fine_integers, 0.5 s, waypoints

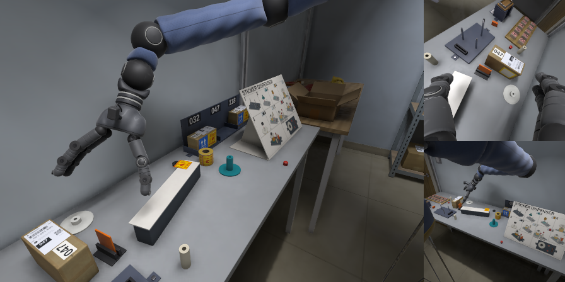R 847 21 168, 6 63 -77, 94 22 25, 152, tips 0 -97 174, 15 95 175, -15 95 175. Base. Camera 487 318 458, 28 -85 -45, -95 -30 -3
84746,2138,16837,-15706,-21622,-8277,15230,0,-9693,17355,1517,9503,17522,-1517,9523,17547,0,0,0

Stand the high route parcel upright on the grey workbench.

88933,9944,14001,-19613,-15886,-8111,15212,0,-9718,17344,1517,9530,17510,-1517,9552,17534,4,1,-1
